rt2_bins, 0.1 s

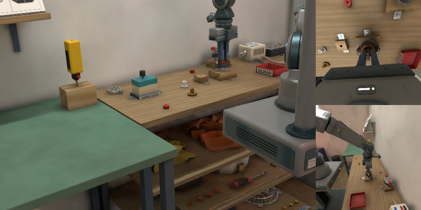R 509 -48 884, 0 0 -100, 8 -100 0, 14. Camera -677 889 1252, 83 -44 -35, -48 -87 -4

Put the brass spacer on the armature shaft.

0 128 128 128 128 128 128 198
